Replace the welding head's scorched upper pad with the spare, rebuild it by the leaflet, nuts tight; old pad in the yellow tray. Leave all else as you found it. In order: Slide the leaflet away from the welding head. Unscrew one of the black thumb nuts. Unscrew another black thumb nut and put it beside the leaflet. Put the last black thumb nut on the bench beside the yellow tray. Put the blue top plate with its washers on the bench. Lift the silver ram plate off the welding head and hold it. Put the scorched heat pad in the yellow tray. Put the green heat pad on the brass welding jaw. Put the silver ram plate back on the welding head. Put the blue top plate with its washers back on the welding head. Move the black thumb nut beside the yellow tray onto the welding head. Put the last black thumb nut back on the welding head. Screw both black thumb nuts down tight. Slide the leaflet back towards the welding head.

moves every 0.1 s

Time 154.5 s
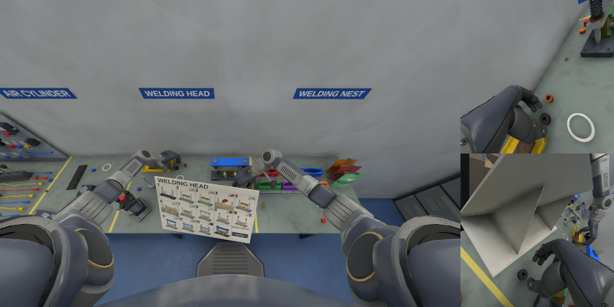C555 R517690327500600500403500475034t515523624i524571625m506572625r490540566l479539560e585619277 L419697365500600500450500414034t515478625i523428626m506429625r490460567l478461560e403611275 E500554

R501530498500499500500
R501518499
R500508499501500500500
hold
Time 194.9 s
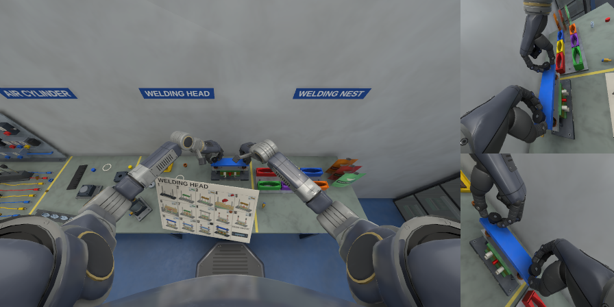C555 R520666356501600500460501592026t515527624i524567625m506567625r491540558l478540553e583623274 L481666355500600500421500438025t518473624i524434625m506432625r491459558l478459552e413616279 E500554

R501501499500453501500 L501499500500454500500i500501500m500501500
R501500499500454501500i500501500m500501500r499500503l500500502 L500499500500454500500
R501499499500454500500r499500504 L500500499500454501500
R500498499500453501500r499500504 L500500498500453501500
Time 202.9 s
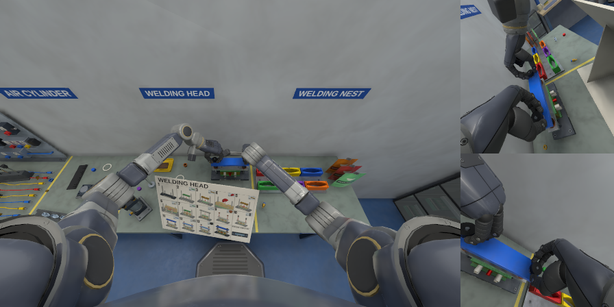C555 R520666356500600499517501599019t513531623i524566625m506566625r490543556l478542551e572626275 L481666355499600500400499492016t519469624i523440624m507435625r490459557l478460552e416608291 E500554

R501498501501546500500t502514496i498493498m500494498 L500499504500546499500t496498499i500499500m500503499
R501498501501525499500t500503500i500499500m500499500 L502498503500526498500t499499500i500502500m500501500r500500501l500500501
Rt501499500i500502500m500502500 L502498502t500499500i499502499m500499500
R502498499500501500500t502499499i500504500m500503500 Lt500500499i499501499m500498500
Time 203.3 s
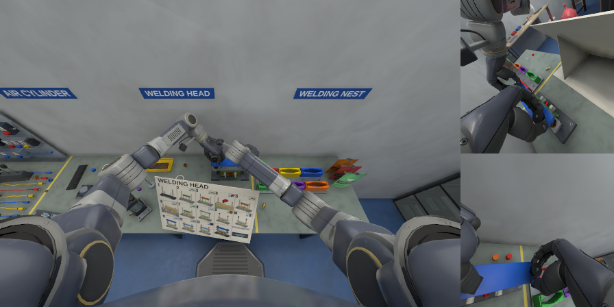C555 R520666355501600500556500583021t511529624i524565625m506565625r490543556l478542551e564625281 L481666355500600500406500534021t519471624i524437625m507434625r490459558l478459552e425602300 E500554

Rt502498499i500505500m500504500 Lt500501500i499499499m500496500
Ri500504500 Lt499505500i500496500m500495500r500501501l500501501
Ri500501500m500501500 Lt497505500i500494500m500497500r500500503l501501504
Lt495505500i500493500r500500504
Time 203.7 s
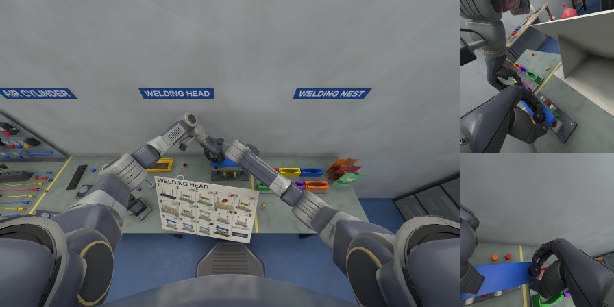C555 R520666355500600500556500583029t513526623i525570625m506569625r490543556l478542551e564624281 L481666355500600500406500534029t519475624i523433625m507429625r490460559l478460554e425602300 E500554

Rt501500500 Lt497502501i500496501r500500503l501500504
R500499498 Lr500500502l500501502
R500499499500491500500 L500499498500492501500t499499500r500500502l500500502
R500500499500470500500e521504484 L500500498500470501500r500500502l500500502e477512479
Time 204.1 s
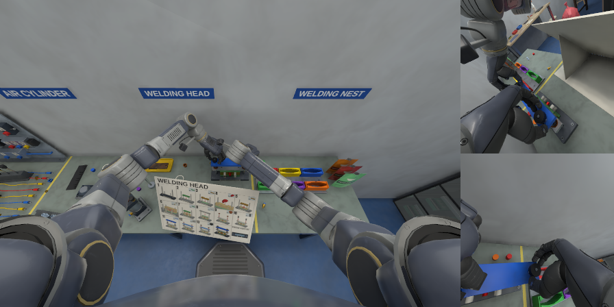C555 R520666355500600500552500586029t514526623i524569625m506569625r490543556l478542551e565625280 L481666355500600500404500529033t516478625i523429626m507429625r490460563l479461558e423603299 E500554

R501500498500453501500 L500500498500453500500r500500502
R500499498500449501500e531502479 L501499497501449500500r500500502
R500499498501450500500t501497501i499496500m501496500r500497510l501497509 L501498498501450500500t500495500i500506500m500505500e491529461
R501499499501451500500 L501499499500452499500
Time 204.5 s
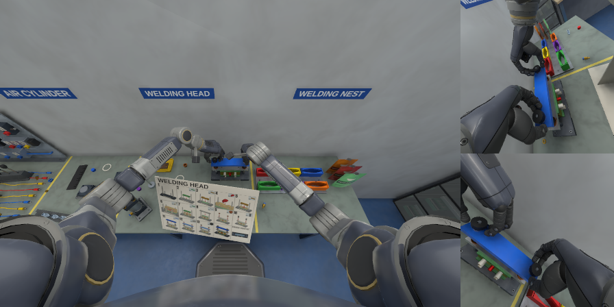C555 R520666355501600500482500598028t514525624i524568625m506568625r490542558l479541553e578626272 L481666355499600500409499458031t515476624i523430626m507430625r490460566l479461559e413613283 E500554

R501499500500454501500m500496501 L501499500500455499500i500506500m500505500
R501499500500482501500t501502500i500501500m499500500l500500502 L501499500500482500500t500497500
R501499500500519501500t502520495i499492498m499493497r500500499l500501499e491506496 L500500499500519501500t502478492i499511496m499511495r500500499l500500499
R499500499500540500500t505541483i497481493m499483491r500500497l500500497 L498501499500540501500t505461482i497519492m499518491r500500497l501500497
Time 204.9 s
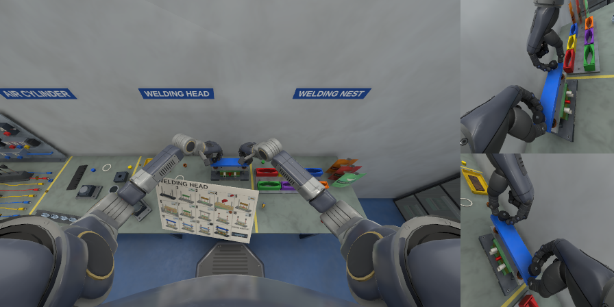C555 R520666355500600500459500591023t515528624i524567625m506565625r490540565l479539559e581623272 L481666355499600500421499438021t516472624i523438625m506435625r490460566l479461559e413617278 E500554

R499500499500546500500t508552467i496471487m499474485l501500497 L498500500500546500500t504460480i497518492m499519490
R499499500500548500500t510551466i496471487m499475486r500500497l501500497e472504512 L499499500500549500500t500464483m499518492r500500497
R500499500500552500500t513550467i496470486m499474486r500500497 L500499500500552500500t497467485i498519493r500500497l501500498
R500498500501551499500t515546472i495474489m499476488l501501498 L501498500499551499500t494470487i499518493m500516493l500500498
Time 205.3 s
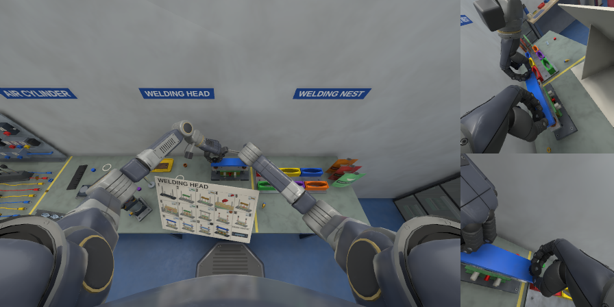C555 R520666355499600499530501595015t507533622i525563624m507563623r490540562l479539556e569626276 L481666355499600501400499506016t523468623i522437625m504438624r490460562l479461556e418607294 E500554

R500498499501532499500t517541478i496478492m498479491r500500497l500500498 L501498500499533499500t491473489i499516495m501512495r500500497l500500498
R501498499500512500500t518535483i498482493m499483493l500500498 L501498499t487478492i499512496m501509496r500500497l500500498
Rt519529488i498486495m502487495r500501497l500500498 Lt485482494i498510497m501506498l500499498
Rt517521492i495489496m504496498r500501497l500501498 Lt485486495i499509497m501504498r500499498l500499498
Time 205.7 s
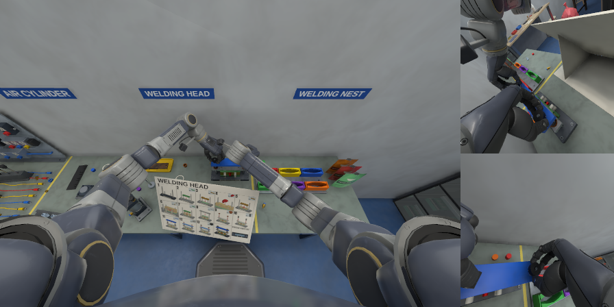C555 R520666355500600500557500582014t509532622i526563625m505560624r490540559l479540553e564625280 L481666355500600500406500533018t521470624i524437625m505437624r491460559l479460553e424602300 E500554

Rt512513497i497492498m501497499r500500498 Lt491490497i500505499m501504499
Rt502505499i500495499m499499499r500499501l500500501 Lt500496499i500501500m500502499r500500501l500501500
Rt496500500i501498500m498500500 Lt504500500i500497501m499501500l500501501
Rt497500499i501500500m498501500 Lt503501499i500496500m499499499
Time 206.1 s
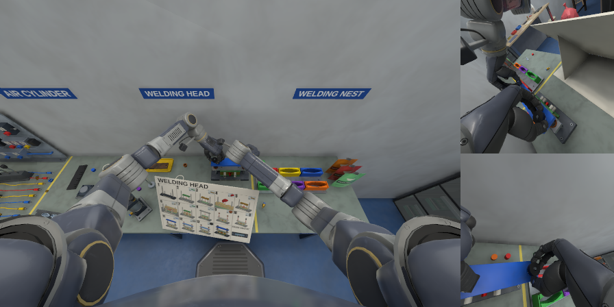C555 R521666355500600500557500582018t510530623i526565625m505560624r490540558l478540553e564625281 L481666355500600500406500533020t520472624i524438625m506436625r491460558l479460553e425602301 E500554

Rt499499499i501502499m499503500 Lt501502500i500495500m499497500
Rt500498499i501504499m499504500 Lt500503500i500495500m500496500
R499499499t504493501i499507500m501510501r500500502l501499502 Lt496506500i500495500m501495500r500500502l500500503
Rt507492501i498505500m502510501r500501505l501498503 Lt494505500m501496500r500500504
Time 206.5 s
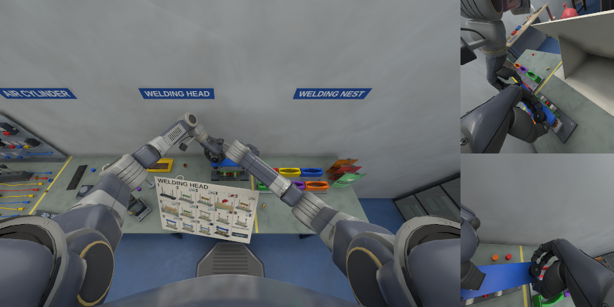C555 R520666355500600500557500582026t508526623i527569625m503566624r490540559l479540554e564625280 L481666355500600500406500534029t522475624i524431625m505432625r491460559l478461554e425602300 E500554

Rt507495502m502506501 Lt494503500
Rt504499501m502501501l500500502 Lt496500500m501498501r499500504l501500502
Ri499500500r500500502l500500502 L500498498
R501494499t500502500i499500501r500500502 L500493498l500500502
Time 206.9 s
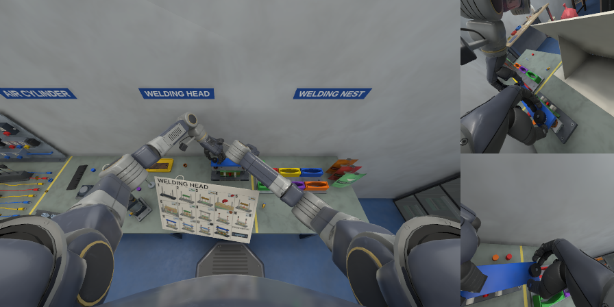C555 R520666355500600500556500583035t515521624i525571625m506571626r490541564l479538557e564625280 L481666355500600500406500534034t516478624i524429625m506429625r490460564l479461557e425602300 E500554

R501487499t500496500i499504501m500505500 L500487499t499498500i500502500m500502500r500500502l500500502
R501480498t500488500i500513501m500513500r500500502l500501501e503494509 L500480499t500495499m500503499r500500501
R501475498500499500500i500512500 L501475498t500498500m500501500r500500501
R505471497500496500500l500501501 L500473495500497500500t500494499i499503499m500503499r500500499e488492500
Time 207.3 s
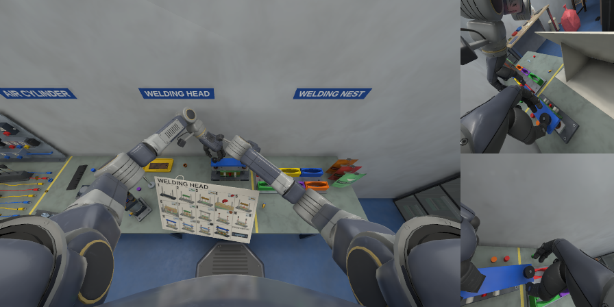C555 R520658355500600500556500583054t515513625i524582626m506582626r491540566l479539559e565623283 L481658355500600500406500534029t515475624i524431625m506431625r490460566l478461559e422600300 E500554

R511469494500492500500 L499475493500493501500t500501501i499500500m500500501r500500501
R517473490500488500500 L499482490499488502500i500499501
R522478488500485500500 L500489486498485503500
R525481487500483500500 L500493485498484503500t500501500m500499500
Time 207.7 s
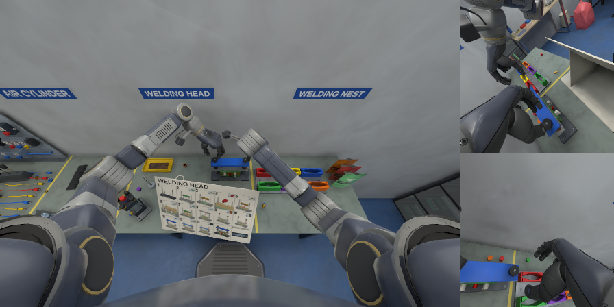C555 R526647352500600500544500590059t515510624i524584626m506584626r491540566l479539559e572624278 L481650352498600499402498521029t515475624i523431626m506431626r490460566l479461559e415600296 E500554

R526481487500482500500 L499494485498483502500
R525481488500482499500 L499494485499482502500r500500499
R525481488500482499500e519500484 L499494485499482503500
R525481488499482500500 L499493485498482503500
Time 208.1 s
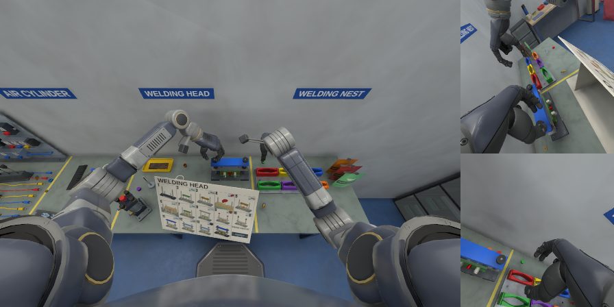C555 R538638347500600500515499599060t515510624i524584626m506584626r491540566l479539559e579626269 L480647345494600495401494491030t515475624i524431626m506430626r490460566l479461559e409604289 E500554

R526480487499482500500 L499493485498483502500e490503488
R525480487500482500500 L499494485498483502500e490502489
R525481487500482500500 L498494485498482503500
R525481488500482500500 L498493485498482503500
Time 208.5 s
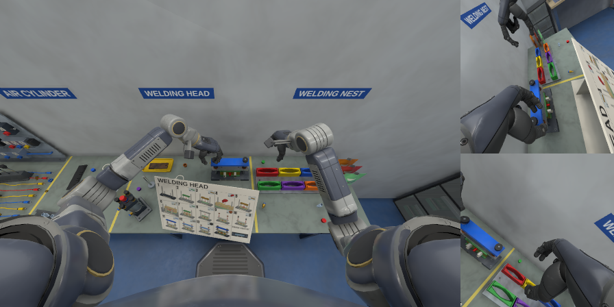C555 R549629342500600500487500599060t515510624i524584626m506584626r491540566l479539559e586625263 L479644339492599491407489465030t515475624i524431626m506430626r490460566l479461559e404606283 E500554

R524481488500483500500 L498494485498483503500
R518486490499487500500 L499494485498483503500
R512491493499491500500 L499494485498482503500
R506495497 L498494485499482503500
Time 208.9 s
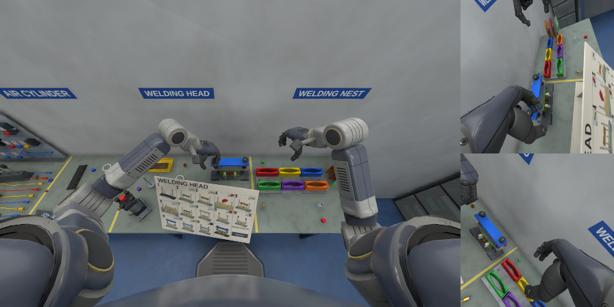C555 R557623338500600500467500594060t515510624i524584626m506584626r491540566l479539559e592622261 L478642332491599485420484442030t515475624i524431626m506430626r490460566l479461559e403608279 E500554

L497494485499483503500
L497493485498483502500e499501497
L498494485498482502500
L499494485498482503500
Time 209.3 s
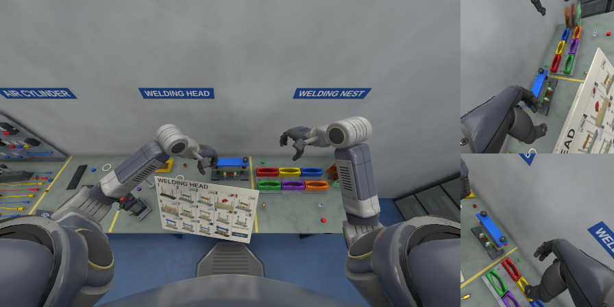C555 R558623338500600499466501594060t515510624i524584626m506584626r491540566l479539559e592622262 L477639326492598481439480423030t515475624i524431626m506430626r490460566l479461559e403610277 E500554

R500500498 L499494485498483503500
L498494485498483503500
L498494485498482503500
L498493485498482503500
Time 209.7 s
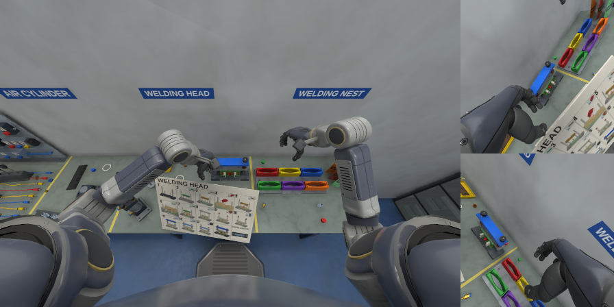C555 R558623338500600499466501594060t515510624i524584626m506584626r491540566l479539559e592622261 L477637320494597476463476410030t515475624i524431626m506430626r490460566l479461559e405612277 E500554

L498494486498483503500
L498495488499486503500
L499496490499490502500e504499505
L499498494499494501500
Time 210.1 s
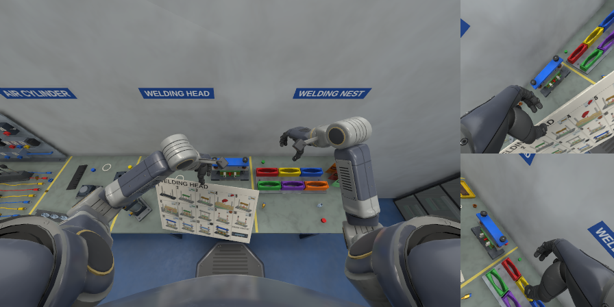C555 R558623338500600499466501594060t515510624i524584626m506584626r491540566l479539559e592622261 L476634314496596473484473405030t515475624i524431626m506430626r490460566l479461559e408613279 E500554

hold
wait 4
R499499499
hold
hold
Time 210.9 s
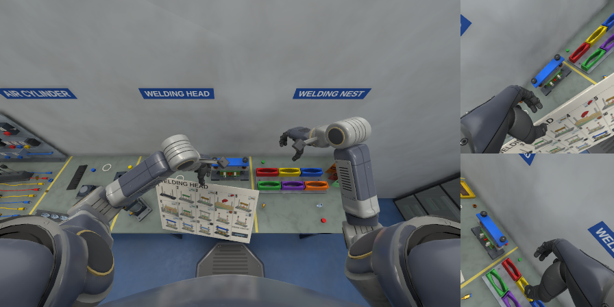C555 R558623338500600499467501594060t515510624i524584626m506584626r491540566l479539559e592622261 L476634314496596473486472405030t515475624i524431626m506430626r490460566l479461559e408612279 E500554

hold
L500503497
L501507495
L501510495
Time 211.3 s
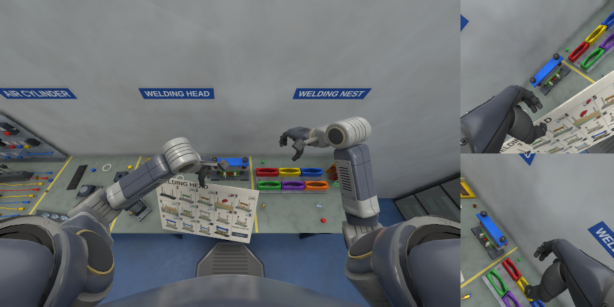C555 R558623338500600499467501594060t515510624i524584626m506584626r491540566l479539559e592622261 L476637313496596473486472405030t515475624i524431626m506430626r490460566l479461559e408613278 E500554

L500511495
L500511495
L500510495
L499509496
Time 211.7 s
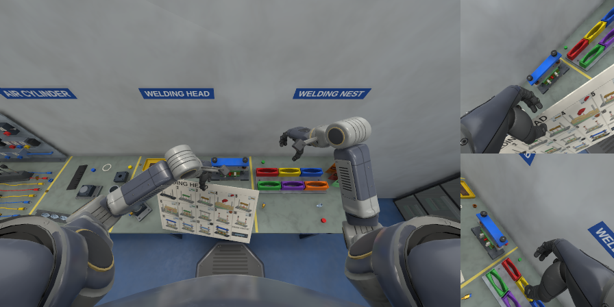C555 R558623338500600499467501594060t515510624i524584626m506584626r491540566l479539559e592622261 L477641312496596473486472405030t515475624i524431626m506430626r490460566l479461559e408615274 E500554

L499508497
hold
hold
hold
Lt500495500i500507499m500506499
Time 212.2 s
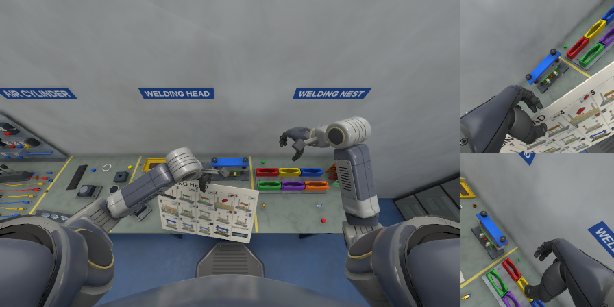C555 R558623338500600499467501594060t515510624i524584626m506584626r491540566l479539559e592622261 L476643311496596473486472405030t515475624i524431626m506430626r490460566l479461559e407616272 E500554

hold
Li500507500m500505500
Lt500496500i500505500m500504500
Li500505500m500504500
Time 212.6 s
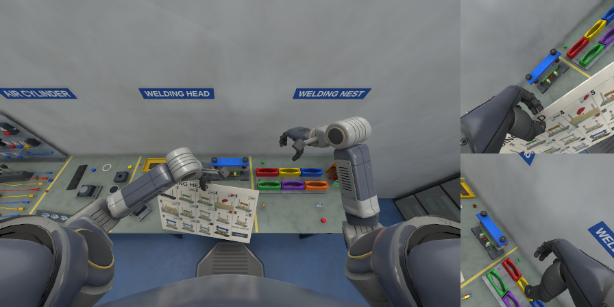C555 R558623338500600499467501594060t515510624i524584626m506584626r491540566l479539559e592622261 L476643311496596473486472405018t515470624i524439626m506437625r490460566l479461559e407616272 E500554

Lt500496500i500506500m500505500
Lt500496500i500505500m500505500
Lt500496500i500505500m500505500
Lt499496500i500506500m500505500
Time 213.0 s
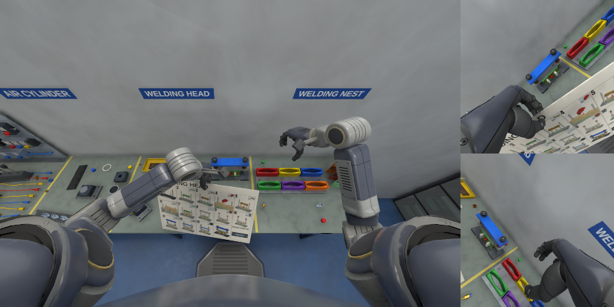C555 R558623338500600499467501594060t515510624i524584626m506584626r491540566l479539559e592622261 L476643311496596473486472405006t516465624i524445626m506444625r490460566l479461559e407616272 E500554

Lt499496500m500505500
Lt500496500i499501499m500505500
Lt500499500i499501499m500502500
Lt501492497i498507498m500503498
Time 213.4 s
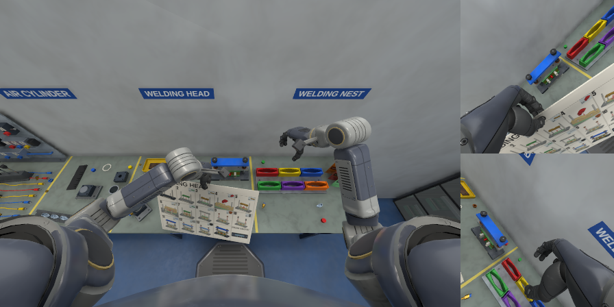C555 R558623338500600499467501594060t515510624i524584626m506584626r491540566l479539559e592622261 L476643311496596473486472405001t515463625i524447626m506447626r490460566l479461559e407616272 E500554

Lt502485494i498511497m499506496r500500497l501500497
Lt502479491i497513495m499509494
Lr500500497
L500500501500499500500i496513495m499509495r500500497l501500498
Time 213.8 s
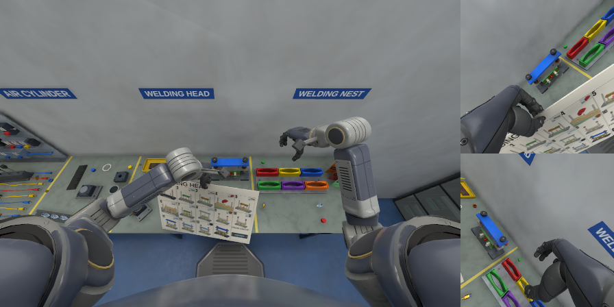C555 R558623338500600499467501594060t515510624i524584626m506584626r491540566l479539559e592622261 L476643311496596473486472405000t515461624i524449626m506448624r490460563l479461556e407616272 E500554

L499500504500497500500l501500498
L499499507500496500500r500500497l500500498
L500499510500495500500i497512495m500509496r500500497l500500498
L500499511501495500500
